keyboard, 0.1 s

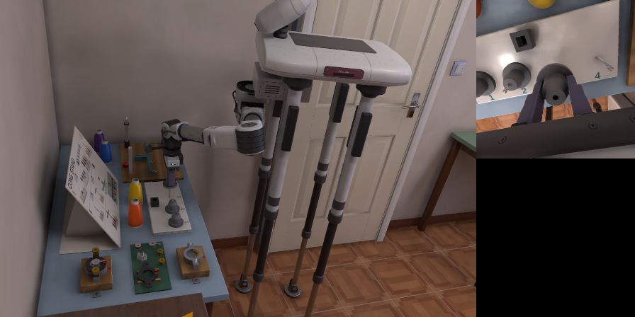R -168 897 1376, 0 100 0, -28 0 96, 33. Base. Camera 998, 5 49 87, 99 -11 0

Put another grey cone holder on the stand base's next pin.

> f5 x33
